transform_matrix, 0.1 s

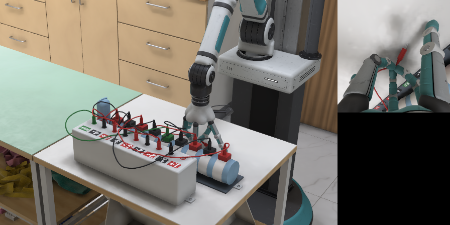R 558 67 20, 0 0 -100, 95 -32 0, 0, tips 0 -7 135, 100 -32 140, 5 5 136, -6 5 135, -100 -32 140. Base. Camera 1972 957 1006, -72 -52 -46, -59 81 1
matrix: 0.322 0.947 0.001 0.558 0.947 -0.322 0.000 0.067 0.001 0.001 -1.000 0.020; gripper: 0.000; thumb: 0.000 -0.007 0.135; index: 0.100 -0.032 0.140; middle: 0.005 0.005 0.136; ring: -0.006 0.005 0.135; little: -0.100 -0.032 0.140
base: 0.000 0.000 0.000

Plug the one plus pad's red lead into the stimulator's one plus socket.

matrix: 0.322 0.947 0.000 0.556 0.947 -0.322 -0.001 0.058 -0.001 0.000 -1.000 0.042; thumb: 0.000 0.001 0.128; index: 0.100 -0.033 0.140; middle: -0.002 -0.002 0.129; ring: 0.000 -0.001 0.130; little: -0.097 -0.031 0.141
